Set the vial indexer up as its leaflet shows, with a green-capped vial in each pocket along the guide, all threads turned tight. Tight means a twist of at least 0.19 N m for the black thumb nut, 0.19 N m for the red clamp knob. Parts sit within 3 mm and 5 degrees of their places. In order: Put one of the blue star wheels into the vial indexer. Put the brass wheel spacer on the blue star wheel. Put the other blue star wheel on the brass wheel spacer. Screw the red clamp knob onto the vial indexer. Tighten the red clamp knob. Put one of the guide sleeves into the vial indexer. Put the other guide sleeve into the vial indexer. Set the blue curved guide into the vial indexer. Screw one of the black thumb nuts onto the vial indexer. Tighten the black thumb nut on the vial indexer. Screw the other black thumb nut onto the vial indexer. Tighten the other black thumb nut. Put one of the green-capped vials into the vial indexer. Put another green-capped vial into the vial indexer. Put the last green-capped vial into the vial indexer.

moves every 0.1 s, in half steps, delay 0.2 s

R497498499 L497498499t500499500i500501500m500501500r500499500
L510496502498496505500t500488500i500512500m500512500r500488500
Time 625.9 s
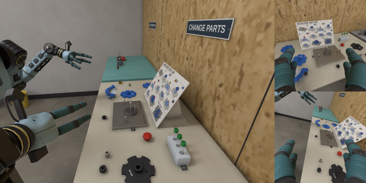C527 R447560328503536593596473508111t519434631i519566631m481566631r481434631e378570256 L416557468593534484483502402112t519566631i519434631m481434631r481566631e311583447

L531490507497490511500
L550494510491478525500t500489500i500511500m500511500r500489500
R498500501 L562506511482462543500t500489500i500511500m500511500r500489500
L565528511471448556500t500489500i500511500m500511500r500489500
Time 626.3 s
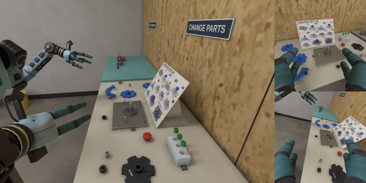C527 R447560328503536593596473508111t519434631i519566631m481566631r481434631e378570255 L418556469592537486485500401096t519555631i519444631m481444631r481556631e311582450

L560550511459436564500t500489500i500511500m500511500r500489500
L553570511443426564500t500489500i500511500m500511500r500489500
L546588510429420562500t500489500i500511500m500511500r500489500
L539602509418416554500t500489500i500511500m500511500r500489500
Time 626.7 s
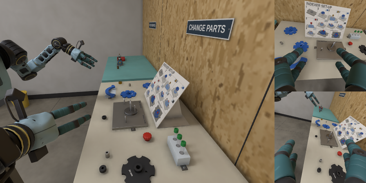C527 R447560328503536593596473508111t519434631i519566631m481566631r481434631e378570256 L428561471579561499512483402072t519543631i519455631m481455631r481545631e319571468

L531612508410416543500t500490500i500511500m500511500r500489500
L523608509418428529500t500495500i500505500m500505500r500495500
L514596506438446515500t500497500i500505500m500505500r500495500
L508570503461468507500t500497499i500505499m500505499r500495499
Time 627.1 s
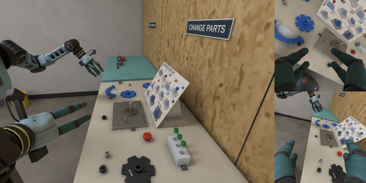C527 R447560328503536593596473508111t519434631i519566631m481566631r481434631e378570255 L435579472558581496561453437046t519530631i519468632m481468632r481532632e331563479

Lt500492498i500511498m500511498r500489498
Lt500497499i500504499m500504499r500496499
L499506498t500502500i500499500m500499500r500501500
Lt500504501i500497501m500497501r500503501
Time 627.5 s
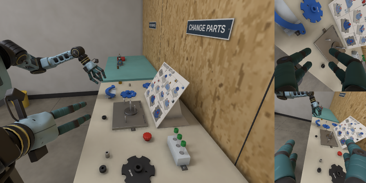C527 R447560328503536593596473508111t519434631i519566631m481566631r481434631e378570255 L436588473557582490570446454036t519525630i519474631m481474631r481526631e331565478

L498500501500498500500
hold
hold
hold
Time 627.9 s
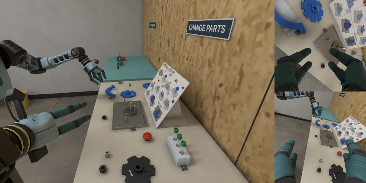C527 R447560328503536593596473508111t519434631i519566631m481566631r481434631e378570255 L436589473557582490571445455041t519528631i519472631m481472631r481528631e331565478

B501502500
B505508498
B510517496
B515526494
B519535493
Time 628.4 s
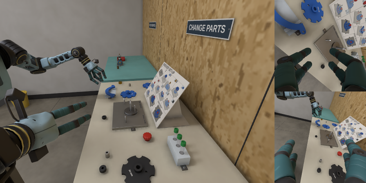C527 R448560328503536593596473507111t519434631i519566631m481566631r481434631e379570257 L437588473557582491571445455041t519528631i519472631m481472631r481528631e332565479

L501504506 B523542492
B527548490
B530553489
B533557488
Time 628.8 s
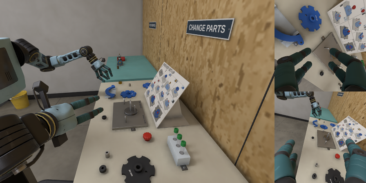C527 R457560342505536593596473505111t519434631i519566631m481566631r481434631e387570273 L449588487557582489570445454041t519528631i519472631m481472631r481528631e347565497

B535560487
B536562487
B535563487
B535562487
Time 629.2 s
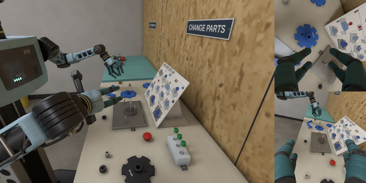C527 R469560358508536593596473502111t519434631i519566631m481566631r481434631e396570289 L466588503556582487568445451041t519528631i519472631m481472631r481528631e362565514

B534560487
B532557488
B529552489
B526546490
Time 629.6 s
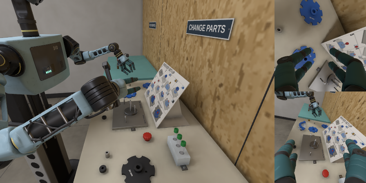C527 R486560380512536593596473498111t519434631i519566631m481566631r481434631e412570317 L490589525556582485566445449041t519528631i519472631m481472631r481528631e388565543

B522539492
B518532493
B514524495
B509515497
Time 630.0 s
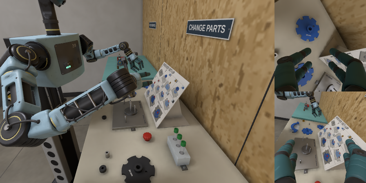C527 R498560394514536592596473496111t519434631i519566631m481566631r481434631e421570331 L505589539555582483565445447041t519528631i519472631m481472631r481528631e403565558

hold
hold
hold
hold
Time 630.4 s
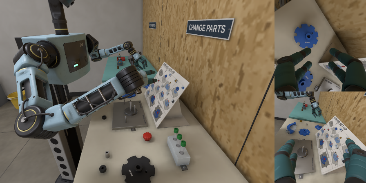C527 R502560398515536592596473495111t519434631i519566631m481566631r481434631e423570334 L510589543555582483564445446041t519528631i519472631m481472631r481528631e406565561

hold
hold
hold
hold
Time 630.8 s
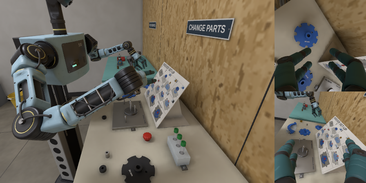C527 R501560397515536592596473495111t519434631i519566631m481566631r481434631e424570335 L510589542555582483564445446041t519528631i519472631m481472631r481528631e406565561

hold
L510514502497490506500
L526532502490478516500
L543550505483456532500
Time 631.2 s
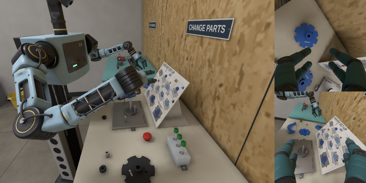C527 R501560397515536592596473495111t519434631i519566631m481566631r481434631e424570335 L510589542555582483564445446041t519528631i519472631m481472631r481528631e406565561

L550558505476436544500
L550558505476426549500
L546552505479424547500
L539546506485428544500e618332518
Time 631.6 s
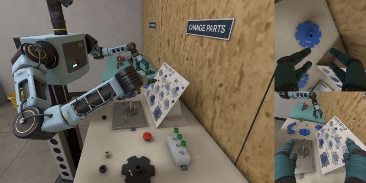C527 R502560398515536592596473495111t519434631i519566631m481566631r481434631e424570335 L516596543544589486583454468041t519528631i519472631m481472631r481528631e419557565

L530538514490434537500e624280496
L523530522496440531500e622286470
L522526520500444525500e613338448
L524526508499450523500e606406440
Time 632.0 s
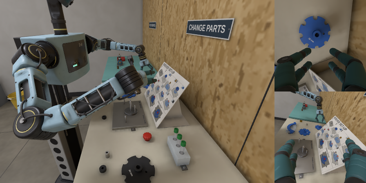C527 R502560398515536592596473495111t519434631i519566631m481566631r481434631e423570334 L522605543526596491596474504041t519528631i519472631m481472631r481528631e437530567

L530532500500448525500
L532548501501434531500
L533560499501432533500
L525566496502444526500
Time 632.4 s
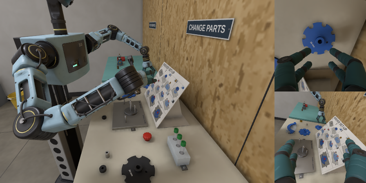C527 R501560397515536592596473495111t519434631i519566631m481566631r481434631e423570334 L525608546516599496595486528041t519528631i519472631m481472631r481528631e449518560

L516556492502464517500
L504536495
L499516498501492502500
L497504499
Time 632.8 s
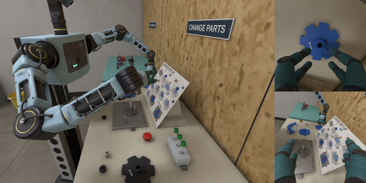C527 R502560397515536592596473495111t519434631i519566631m481566631r481434631e423570334 L529618546501600499583499556041t519528631i519472631m481472631r481528631e464520549

hold
hold
hold
hold
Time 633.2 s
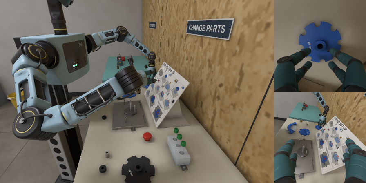C527 R501560397515536592596473495111t519434631i519566631m481566631r481434631e423570334 L529620546500600500581500559041t519528631i519472631m481472631r481528631e466521548

L496496500
hold
hold
hold
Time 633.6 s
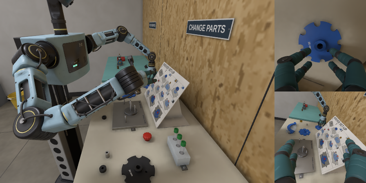C527 R501560397515536592596473495111t519434631i519566631m481566631r481434631e423570334 L529620545500600500581500559041t519528631i519472631m481472631r481528631e466521548

L494518497501500502500e524494472
L493540495499500503500e554482427
L496540497501498502500e563478409
L502524504504498498500e550480419
Le529488448
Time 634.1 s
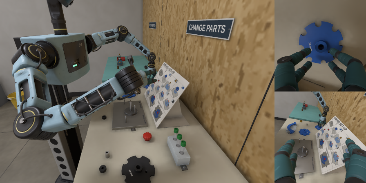C527 R501560398515536592596473495111t519434631i519566631m481566631r481434631e423570334 L528624545499600499581502558041t519528631i519472631m481472631r481528631e471519541

hold
hold
hold
hold
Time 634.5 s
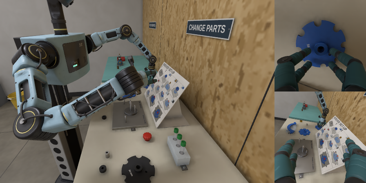C527 R502560397515536592596473495111t519434631i519566631m481566631r481434631e423570334 L529626545500600500581500559041t519528631i519472631m481472631r481528631e474518535

hold
hold
hold
R497504499 L497496499
R497512499e504514503 Le499504498
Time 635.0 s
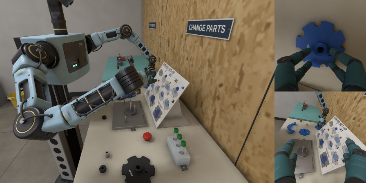C527 R502560397515536592596473495111t519434631i519566631m481566631r481434631e423570334 L529626545500600501581500559041t519528631i519472631m481472631r481528631e475517534

R497524499e504524503 Le496508500
R497530499e505532502 Le493512499
R497528499e504530500 L497498499e493512499
R497520499e504522500
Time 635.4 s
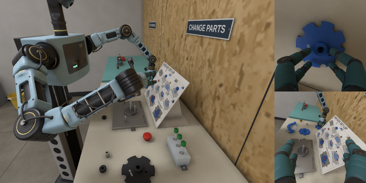C527 R502563397515536592596473495111t519434631i519566631m481566631r481434631e423572335 L529626545500600501581500559041t519528631i519472631m481472631r481528631e474518534

hold
hold
hold
hold
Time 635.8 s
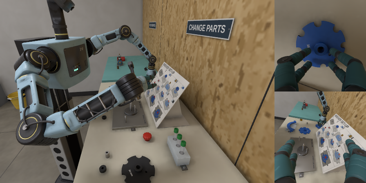C527 R502566397515536592596473495111t519434631i519566631m481566631r481434631e423576334 L529626545500600501581500559041t519528631i519472631m481472631r481528631e473519535

L500506500
L502512499497502499500
L500516500e501522511
L500516500t500495500i500505500m500505500r500495500e499522512
Le500516509
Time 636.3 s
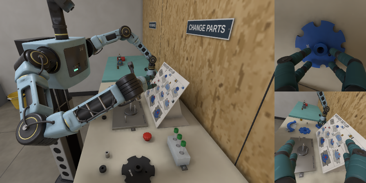C527 R502566397515536592596473495111t519434631i519566631m481566631r481434631e423576334 L529627545500600500581500559041t519528631i519472631m481472631r481528631e473519535

Lt500495500i500505500m500505500r500495500
Lt500495500i500505500m500505500r500495500
Lt500495500i500501500m500505500r500495500
Lt500500499m500505500r500495500
